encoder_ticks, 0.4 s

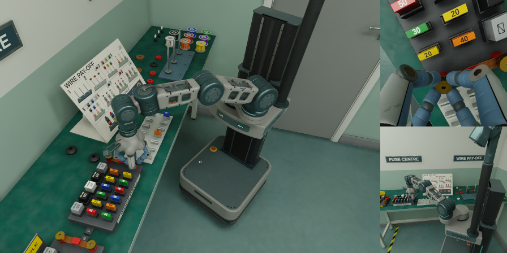R joints -51 76 62 36 -1 83 108, 650 -95 66, 0 0 -100, -67 -74 0, 20, tips 0 -19 156, 19 0 156, 0 20 156, -19 0 156. Torso joints 523. Base. Camera 1018 438 869, -57 -43 -70, -64 77 5
1468,2912,2748,2455,2039,2993,3279,20,0,-19,156,19,0,156,0,20,156,-19,0,156,523,0,0,2048

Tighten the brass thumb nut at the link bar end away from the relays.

1474,2905,2737,2454,2036,3003,3000,26,0,-23,156,23,0,156,0,22,156,-23,0,156,523,0,0,2048
